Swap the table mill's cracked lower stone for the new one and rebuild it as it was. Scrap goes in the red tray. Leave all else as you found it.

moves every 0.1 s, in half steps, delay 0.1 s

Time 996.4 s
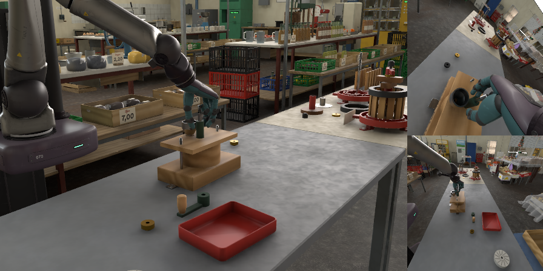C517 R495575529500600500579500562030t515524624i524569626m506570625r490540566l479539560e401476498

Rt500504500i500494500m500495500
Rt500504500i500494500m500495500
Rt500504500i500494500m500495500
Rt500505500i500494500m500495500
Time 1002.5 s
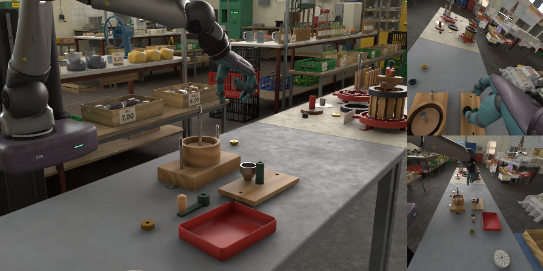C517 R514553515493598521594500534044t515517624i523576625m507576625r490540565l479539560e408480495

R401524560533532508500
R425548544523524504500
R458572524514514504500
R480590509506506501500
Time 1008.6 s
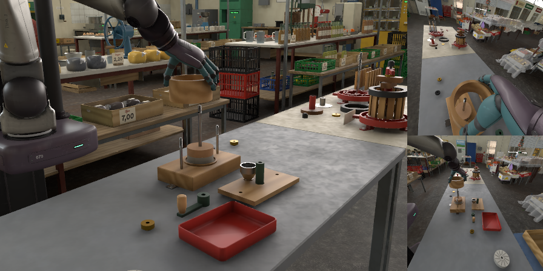C517 R487545518495590543599500511096t515487622i521612620m504610624r487606622l471603603e383469511

R421570397
R426582402
R430592410500498500500
R433602416500496500500
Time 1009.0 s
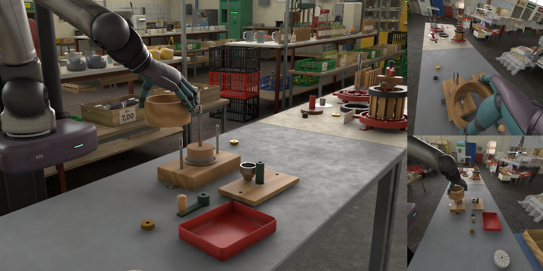C517 R473557499494590544599500513096t515486622i521612620m504610624r488605622l471603603e380470505

R440612425
R448620434
R458624449t499512502
R470624464
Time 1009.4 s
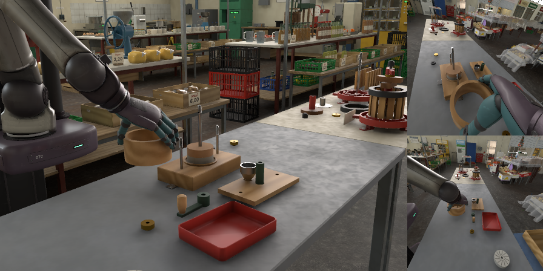C517 R463576485494589544599500515096t514486621i521611620m504609624r488605622l471603603e379476489

R480606479
R489584491
R497556498
R497538501
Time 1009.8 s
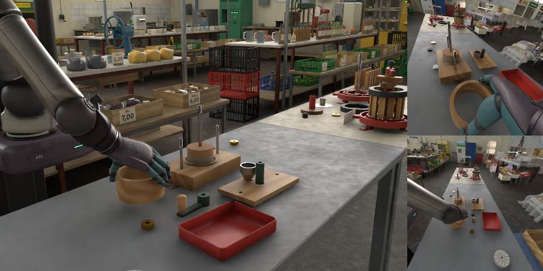C517 R459596480493589544599500515096t515486621i521611620m504609624r488605622l471603603e381486474

hold
R499506502
R499500502
hold
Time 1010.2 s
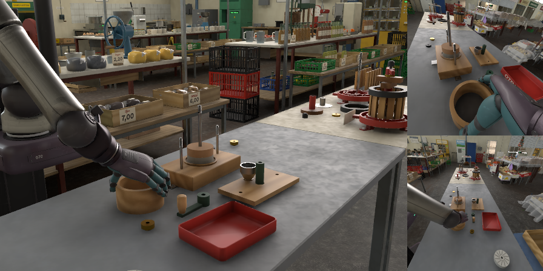C517 R459601480493590544599500515096t515486621i521611621m504609624r488605622l471603603e381489470

hold
Rt499506501i500494502m500494501r500498500
R500496500t499500500i500500501m499500500r499500500
R499486502t500498499i500502499m500502499r500502500l500502499
R499468502500498500500t500496497i500503497m500504497r500504499l500504497
R500434504t501492495i500510492m501513491r501516490l500513490
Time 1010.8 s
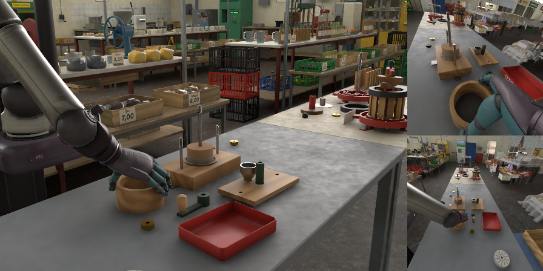C517 R459600480493590544599500515096t515484620i521613620m504611623r488606622l471604602e381489471

R505404508498494499500t500485490i500513490m500516488r500520487l499516486
R516380521498482499500t499488493i500509494r500515489
R529370538498466499500t500494495m500505496
R542372558496450500500t500498498
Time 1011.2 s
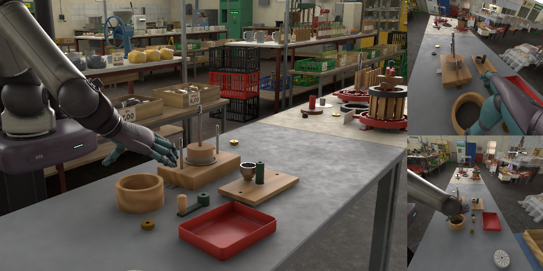C517 R460586481492590543598500519096t515470612i521625611m504626612r488625610l471617592e380481481

R556382575496436500500l499504496
R565396590495424497500
R572410599495414497500
R577428609496406495500
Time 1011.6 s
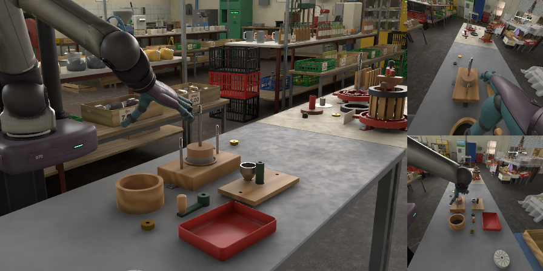C517 R470563495477592532581500558096t515468610i521626611m504627612r488626608l470621588e386478487

R582448616497400493500
R583478622497398493500
R582510621498400492500
R571552607500412493500
